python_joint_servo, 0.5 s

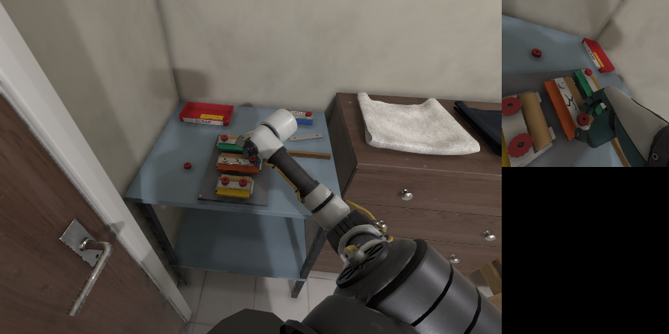R joints 15 38 101 29 -76 17, 507 -438 57, 0 0 -100, 98 -19 0, 35, tips 15 22 124, 23 72 125, 6 72 125, -10 40 65, -21 39 59. Torso joints 358. Base. Head -39 44. Camera 68 -58 611, 53 -45 -72, -63 -77 2
arm.servo_j([0.266, 0.661, 1.758, 0.503, -1.333, 0.297])
arm.gripper.move(0.035)
arm.move_thumb(0.015, 0.022, 0.124)
arm.move_index(0.023, 0.072, 0.125)
arm.move_middle(0.006, 0.072, 0.125)
arm.move_ring(-0.010, 0.040, 0.065)
arm.move_little(-0.021, 0.039, 0.059)
torso.move(0.358)
base.move(0.000, 0.000, 0.000)
head.move(-0.688, 0.771)

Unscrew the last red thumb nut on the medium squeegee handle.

arm.servo_j([0.500, 0.284, 1.497, -0.349, -1.715, 1.098])
arm.move_thumb(0.016, 0.021, 0.124)
arm.move_index(0.024, 0.072, 0.126)
arm.move_ring(-0.010, 0.040, 0.066)
arm.move_little(-0.021, 0.039, 0.060)
head.move(-0.686, 0.772)
